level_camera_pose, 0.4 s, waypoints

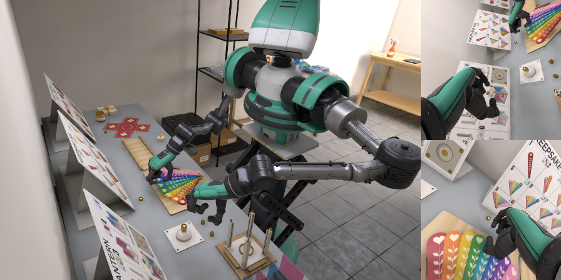R -156 694 871, -4 100 -5, -86 -6 -51, 12, tips 17 28 107, 17 66 108, 6 43 74, -10 40 66, -21 39 60. L 7 545 545, -24 95 -19, 86 12 -49, 19, tips 16 -23 106, 17 -71 108, 7 -43 74, -10 -40 66, -22 -39 59. Base. Camera 747, 3 49 87, 100 -6 0
R461674468496600495414494449012t500500500i500500500m500500500r500500500l500500500 L502636386476595481586512451019t500500500i500500500m500500500r500500500l500500500 B500500500

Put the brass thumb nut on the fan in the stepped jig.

R449675460499600500400499499012m501500500r501500500 L502636386476595481586512451020i500499500m500500499 B500500499
